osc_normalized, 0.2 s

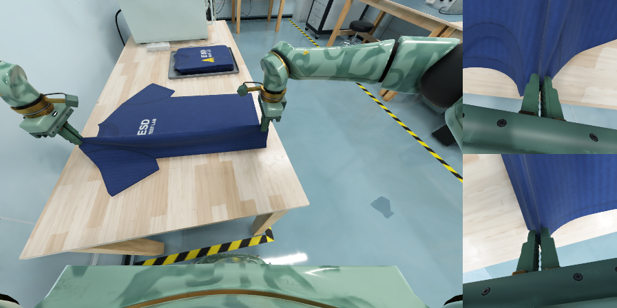R 557 -113 91, -1 1 -100, 100 8 0, 5. L 499 510 89, 0 0 -100, -100 -9 0, 5. Base. Head 0 56. Camera 171 0 483, 57 0 -82, 0 -100 0

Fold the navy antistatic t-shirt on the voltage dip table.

[0.027, 0.002, 0.065, 0.000, 0.000, 0.000, 0.87, 0.034, 0.005, 0.066, 0.000, 0.000, 0.000, 0.88, 0.000, 0.000, 0.000, 0.000, 0.000]
